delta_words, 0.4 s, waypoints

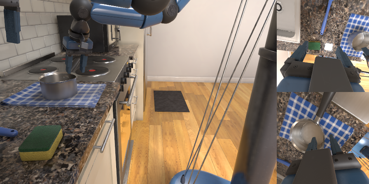R -246 197 734, -26 95 18, 79 10 61, 44. L -308 51 433, -17 99 1, 8 0 100, 94. Camera 1204, 0 37 93, 100 0 0

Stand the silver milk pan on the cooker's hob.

R left 19 down 65 away 16 ccw 1 L away 1
